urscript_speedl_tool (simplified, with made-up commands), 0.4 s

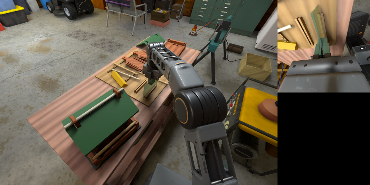R 72 481 516, -1 100 0, 81 1 -58, 2. Base. Head 28 48. Camera 1439, 0 74 67, 100 0 0

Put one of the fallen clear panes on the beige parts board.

speedl(in_tool([0.000, 0.000, 0.000, 0.00, 0.00, 0.00]), a=5)
rq_move(206)
set_base([0.000, 0.000, 0.000])
set_head([0.00, 0.00])
